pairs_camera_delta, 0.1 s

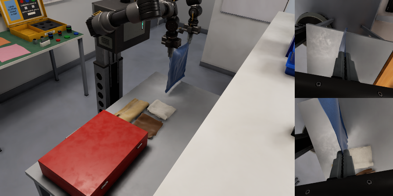R 144 -269 1413, 1 72 69, 83 38 -41, 2. L 294 -396 1597, -10 82 56, 83 39 -41, 2. Base. Camera 941, 7 -80 -60

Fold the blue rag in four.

R: position x=+1 y=+4 z=+2 rotation rx=+0.0 ry=+0.0 rz=+0.1 grip=-1 | L: position x=+1 y=+4 z=+2 | base forward=+0 left=+0 turn_left=+0.0
